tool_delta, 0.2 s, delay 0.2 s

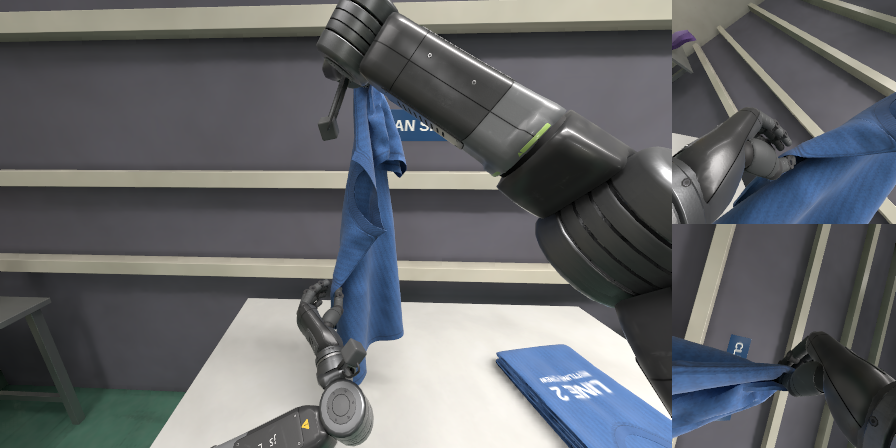R 55 -118 533, 58 10 81, -73 -37 57, 0, tips 13 45 123, 22 50 126, 2 52 127, -12 47 122, -28 49 109. L -11 294 469, 34 -19 92, 93 24 -29, 14, tips 15 -32 125, 21 -61 125, 4 -61 125, -13 -61 122, -28 -63 109. Base. Head 3 17. Camera 723, 0 30 96, 100 0 0

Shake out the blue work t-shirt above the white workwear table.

R499500500500500500500t508537476i495475486m503483491l500500500 L500500500500500500501t500499500i500500500m500500501r500500500l500499500 B500500500
